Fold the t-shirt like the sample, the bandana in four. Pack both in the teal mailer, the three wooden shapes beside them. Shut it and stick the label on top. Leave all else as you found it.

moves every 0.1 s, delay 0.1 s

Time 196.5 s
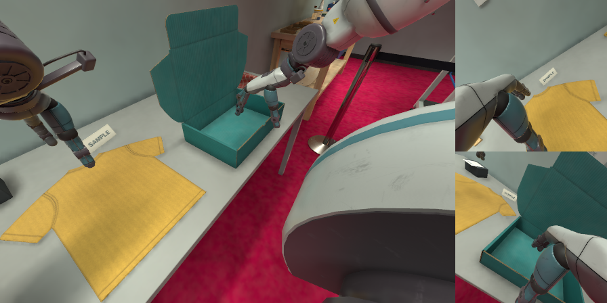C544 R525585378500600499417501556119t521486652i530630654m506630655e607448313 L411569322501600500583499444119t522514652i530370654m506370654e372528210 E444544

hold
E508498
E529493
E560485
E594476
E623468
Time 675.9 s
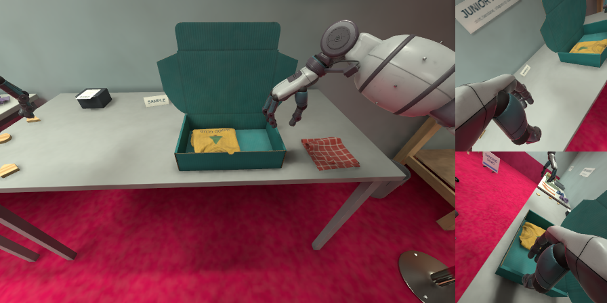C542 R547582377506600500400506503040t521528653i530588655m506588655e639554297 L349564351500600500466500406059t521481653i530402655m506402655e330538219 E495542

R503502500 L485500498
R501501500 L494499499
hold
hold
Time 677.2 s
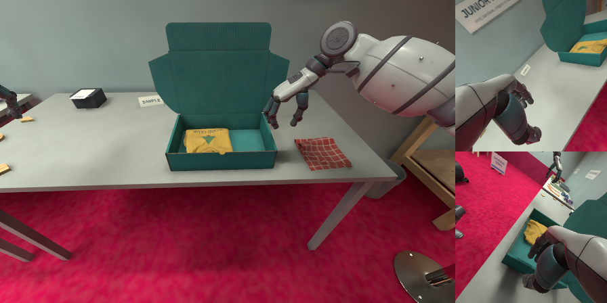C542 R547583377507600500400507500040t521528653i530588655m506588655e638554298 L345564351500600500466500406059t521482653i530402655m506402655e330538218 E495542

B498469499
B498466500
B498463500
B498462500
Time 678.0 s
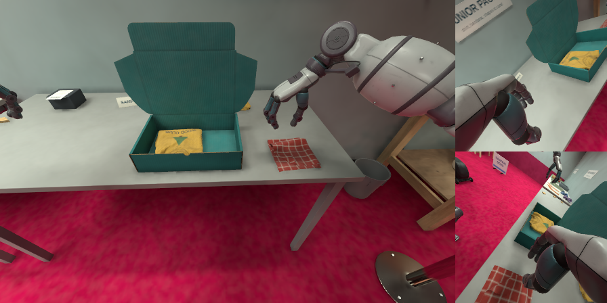C542 R547583377507600500400507500040t521528653i530588655m506588655e638554297 L345564351500600500466500406059t521482653i530402655m506402655e330538218 E495542

B498461499
B498462499
B498464500
B498466500
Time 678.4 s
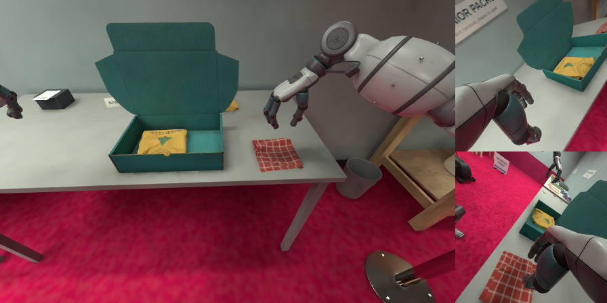C542 R547583377507600500400507500040t521528653i530588655m506588655e638554297 L345564351500600500466500406059t521482653i530402655m506402655e329538218 E495542

B499469500
B499472499
B499476500
B499480500
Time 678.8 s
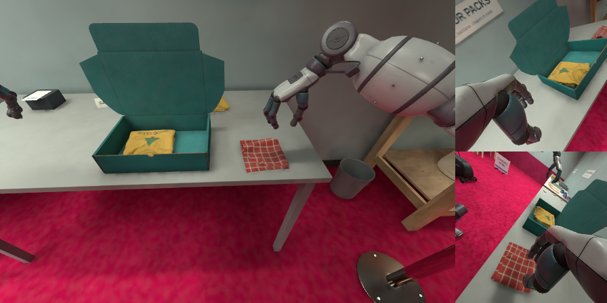C542 R547583377507600500400507500040t521528653i530588655m506588655e638554297 L345564351500600500466500406059t521482653i530402655m506402655e329538218 E495542

B499483500
B499487500
B499492500
B500496500
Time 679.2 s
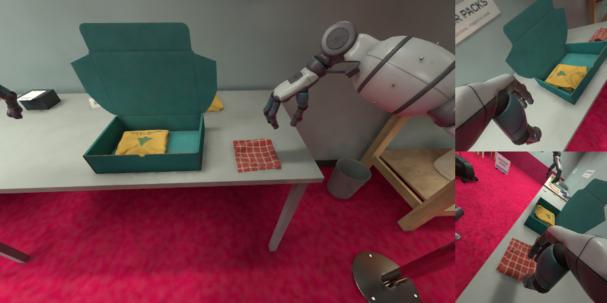C542 R547583377507600500400507500040t521528653i530588655m506588655e638554297 L345563351500600500466500406059t521482653i530402655m506402655e329538218 E495542

hold
hold
hold
hold
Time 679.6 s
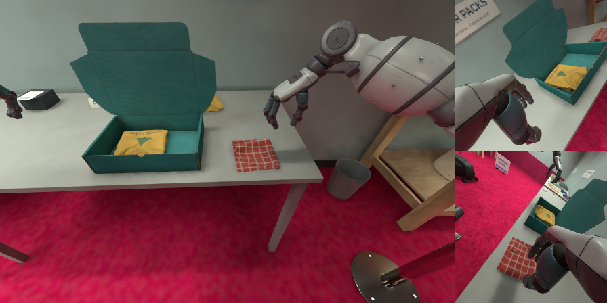C542 R547583377507600500400507500040t521528653i530588655m506588655e638554297 L345564351500600500466500406059t521482653i530402655m506402655e330538218 E495542

hold
R500507501
R500515503500499500500
R500523504
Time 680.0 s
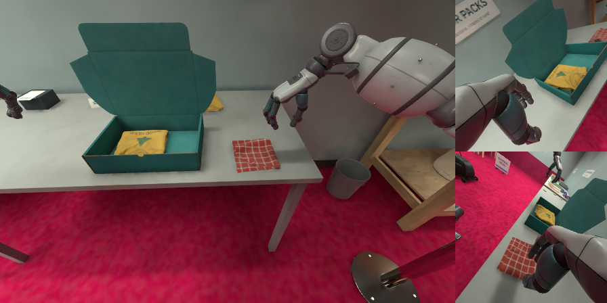C542 R547586378507600500400507499040t521528653i530588655m506588655e638555298 L345564351500600500466500406059t521482653i530402655m506402655e330538218 E495542

R500527505500499501500
R500531505500499501500
R501532504500498501500
R500531503500498501500e499510498
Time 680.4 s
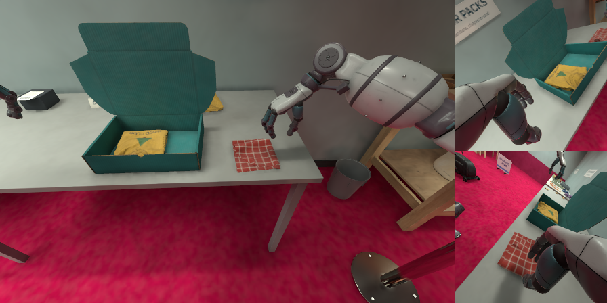C542 R547596380506600500400506498040t521528653i530588655m506588655e637559297 L345564351500600500466500406059t521482653i530402655m506402655e330538218 E495542

R500531502e500510497
R500531501e500510497
R500531500500499500500e500512496
R500523500e499509498
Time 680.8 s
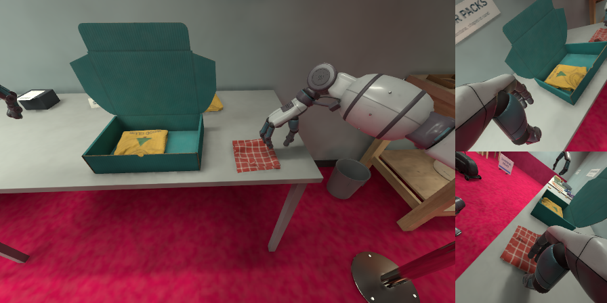C542 R547610380505600500400505496040t521528653i530588655m506588655e637565296 L345564351500600500466500406059t521482653i530402655m506402655e330538218 E495542

R500517500e500506498
R500508500
hold
hold
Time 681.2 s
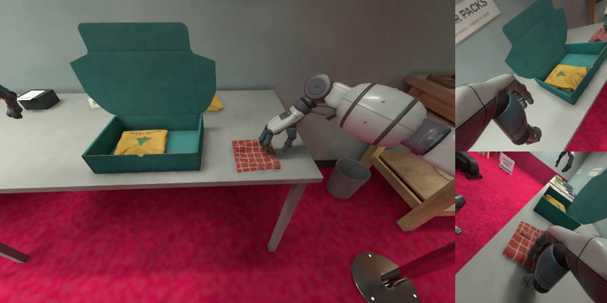C542 R547615380505600500400505496040t521528653i530588655m506588655e636566296 L345564351500600500466500406059t521482653i530402655m506402655e330538218 E495542

hold
R500501500
R500502500
R500503500
hold
R500502500
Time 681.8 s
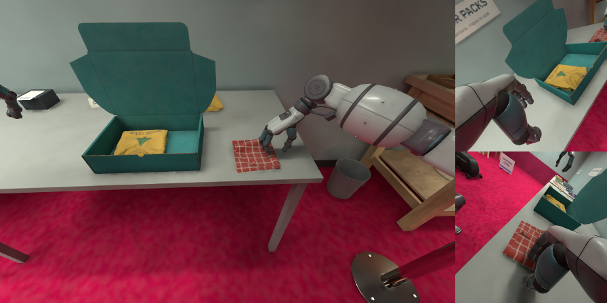C542 R547616380505600500400505496040t521528653i530588655m506588655e636567296 L345564351500600500466500406059t521482653i530402655m506402655e330538218 E495542

R500502500
R500503500
R500503500
R500503500
